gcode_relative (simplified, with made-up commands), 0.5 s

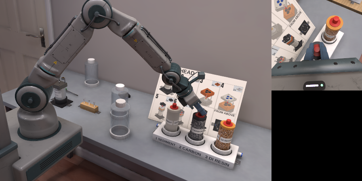R 444 -538 988, 40 -54 -74, -80 -60 1, 16. Base. Camera -473 -710 1497, 79 42 -44, 50 -87 6

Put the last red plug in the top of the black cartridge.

G91 G1 X0.0 Y0.0 Z10.7 A0.0 B0.0 C0.0 S0.0
